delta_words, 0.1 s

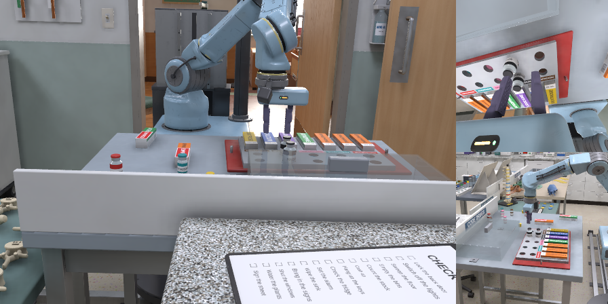R 96 230 924, 0 100 0, -100 0 1, 34. Base. Camera 1189, 1 30 95, 100 -3 0

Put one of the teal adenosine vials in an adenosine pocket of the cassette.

R left 50 up 5 near 11 ccw 1 B500500500
